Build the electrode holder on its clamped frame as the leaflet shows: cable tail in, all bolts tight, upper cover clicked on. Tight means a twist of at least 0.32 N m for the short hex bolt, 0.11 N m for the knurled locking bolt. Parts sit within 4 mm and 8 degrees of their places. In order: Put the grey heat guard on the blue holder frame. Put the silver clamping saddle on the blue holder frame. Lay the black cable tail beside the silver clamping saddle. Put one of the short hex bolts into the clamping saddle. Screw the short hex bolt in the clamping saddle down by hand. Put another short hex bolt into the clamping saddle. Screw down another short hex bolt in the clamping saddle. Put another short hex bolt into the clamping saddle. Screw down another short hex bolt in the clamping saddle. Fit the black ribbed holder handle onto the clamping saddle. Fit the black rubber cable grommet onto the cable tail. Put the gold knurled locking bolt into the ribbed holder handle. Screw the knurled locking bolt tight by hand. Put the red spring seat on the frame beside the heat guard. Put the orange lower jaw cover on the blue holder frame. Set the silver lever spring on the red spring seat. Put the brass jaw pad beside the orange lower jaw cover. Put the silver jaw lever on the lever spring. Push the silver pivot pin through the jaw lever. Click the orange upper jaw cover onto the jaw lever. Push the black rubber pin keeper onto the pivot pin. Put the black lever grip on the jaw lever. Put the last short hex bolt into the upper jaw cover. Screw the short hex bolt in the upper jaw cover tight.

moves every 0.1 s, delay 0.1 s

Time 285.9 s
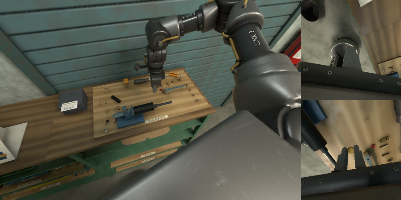C552 R503624361500600501490499600017e561532360 L375605270500600500537500593000e352519215 E470552

R459485450500489500500
R461486452500489500500
R465489458499490500500e456488491
R476498471499494500500
R487506484499497500500
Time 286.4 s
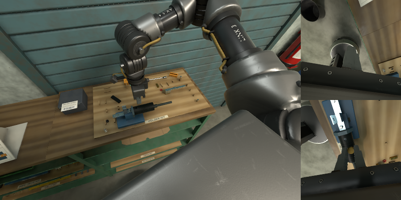C552 R485617339500600501473500596017e539526358 L375605270500600500537500593000e352519215 E470552

R495508494500499501500
R499504499500499501500
hold
hold
hold
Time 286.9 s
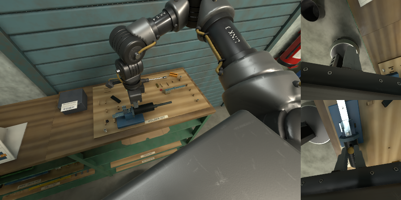C552 R482620336500600500471500596017e534526357 L375605270500600500537500593000e352519215 E470552

R500505500
R500510500
R500509500
hold
hold
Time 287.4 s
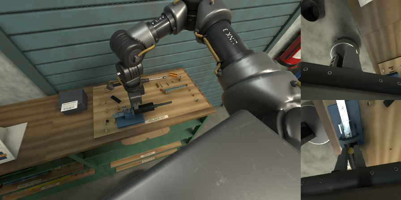C552 R482623336500600500471500596017e533529358 L375605269500600500537500593000e352519215 E470552

hold
hold
R501501501499500500500
R500502501
R500503500
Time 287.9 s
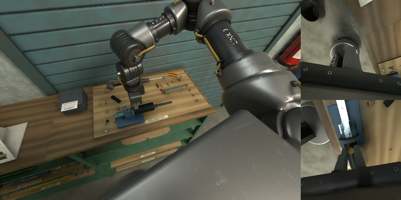C552 R482623336500600500471500596017e534529358 L375605270500600500537500593000e352519215 E470552

R500504499
R500504499
R500504500
R500503501
R501503500
